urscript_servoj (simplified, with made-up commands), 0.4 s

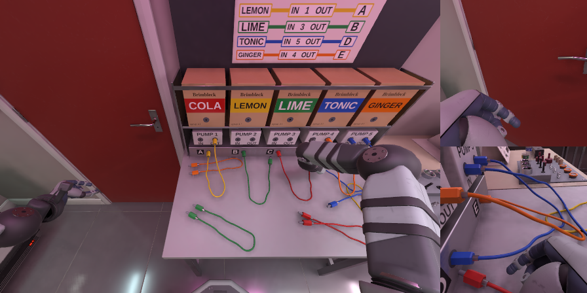R joints 105 28 30 73 55 18 91, 621 -439 52, 73 -10 -68, -35 -91 -24, 16, tips 13 19 104, 13 60 105, 5 36 62, -8 34 55. L joints 165 27 -53 139 -35 28 5, 403 411 190, 53 -36 -76, -57 -82 -1, 17, tips 13 -19 104, 13 -60 105, 5 -36 62, -8 -34 55. Torso joints 813. Base. Head 0 45. Camera 135 0 649, 71 0 -71, 0 -100 0
right: servoj([1.8243, 0.4869, 0.5178, 1.2689, 0.9613, 0.3176, 1.5865])
right: rq_move(204)
right: set_thumb([0.013, 0.019, 0.104])
right: set_index([0.013, 0.060, 0.105])
right: set_middle([0.005, 0.036, 0.062])
right: set_ring([-0.008, 0.034, 0.055])
left: servoj([2.8731, 0.4627, -0.9190, 2.4337, -0.6111, 0.4866, 0.0832])
left: rq_move(201)
left: set_thumb([0.013, -0.019, 0.104])
left: set_index([0.013, -0.060, 0.105])
left: set_middle([0.005, -0.036, 0.062])
left: set_ring([-0.008, -0.034, 0.055])
set_torso([0.813])
set_base([0.000, 0.000, 0.0000])
set_head([0.0012, 0.7851])

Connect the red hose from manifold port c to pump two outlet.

right: servoj([1.6933, 0.4355, 0.5113, 1.0717, 0.8810, 0.2659, 1.5377])
right: set_index([0.012, 0.059, 0.105])
left: servoj([2.8738, 0.4628, -0.9198, 2.4348, -0.6117, 0.4870, 0.0818])
left: set_middle([0.005, -0.037, 0.063])
set_base([0.000, 0.000, -0.0003])
